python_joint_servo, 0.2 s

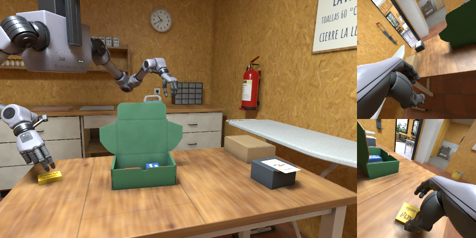R joints -50 13 126 -16 -36 64, 246 -320 69, 24 25 -94, 82 -58 5, 71, tips 15 4 125, 24 89 125, 5 90 125, -11 40 66, -27 38 60. L joints 5 51 128 55 -78 7, 469 351 293, 5 -2 -100, -91 42 -5, 35, tips 15 -22 124, 23 -72 125, 5 -72 125, -11 -40 66, -27 -38 59. Torso joints 539. Base. Camera 948 -897 380, -31 93 -17, 95 32 2
right.servo_j([-0.869, 0.224, 2.200, -0.272, -0.623, 1.114])
right.gripper.move(0.071)
right.move_thumb(0.015, 0.004, 0.125)
right.move_index(0.024, 0.089, 0.125)
right.move_middle(0.005, 0.090, 0.125)
right.move_ring(-0.011, 0.040, 0.066)
right.move_little(-0.027, 0.038, 0.060)
left.servo_j([0.094, 0.883, 2.242, 0.962, -1.364, 0.125])
left.gripper.move(0.035)
left.move_thumb(0.015, -0.022, 0.124)
left.move_index(0.023, -0.072, 0.125)
left.move_middle(0.005, -0.072, 0.125)
left.move_ring(-0.011, -0.040, 0.066)
left.move_little(-0.027, -0.038, 0.059)
torso.move(0.539)
base.move(0.000, 0.000, 0.000)

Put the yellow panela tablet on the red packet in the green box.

right.servo_j([-0.853, 0.204, 2.127, -0.289, -0.565, 1.116])
right.gripper.move(0.061)
right.move_thumb(0.015, 0.009, 0.125)
right.move_index(0.023, 0.084, 0.125)
right.move_middle(0.005, 0.085, 0.125)
right.move_ring(-0.012, 0.041, 0.065)
right.move_little(-0.027, 0.038, 0.059)
left.servo_j([0.093, 0.885, 2.242, 0.963, -1.362, 0.126])
left.move_thumb(0.015, -0.021, 0.124)
left.move_middle(0.005, -0.071, 0.125)
left.move_ring(-0.012, -0.040, 0.066)
